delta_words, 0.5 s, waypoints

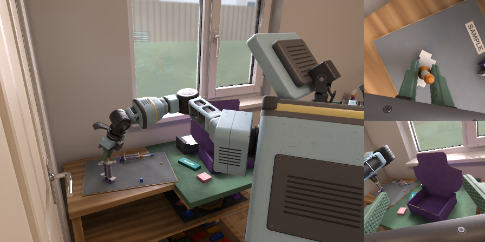R 580 305 993, -83 7 56, 56 4 83, 110. L -328 551 979, -40 90 16, 36 0 93, 18. Base. Camera 1484, 0 36 93, 100 -1 0

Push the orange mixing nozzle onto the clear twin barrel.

R right 0 L down 16 away 1 tipright 1 close 17 B500500500
